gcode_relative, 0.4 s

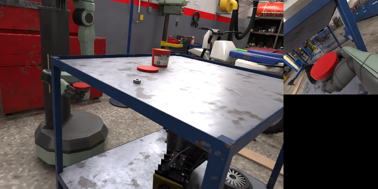R 168 -290 650, 89 27 -36, 29 -96 0, 85, tips 19 4 149, 27 108 150, 5 108 150, -17 108 146. Camera 557 -1479 1092, -1 94 -33, 99 4 10

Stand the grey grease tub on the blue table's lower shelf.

G91 G1 X0.0 Y0.7 Z-35.5 A0.0 B0.0 C0.0 S70.4
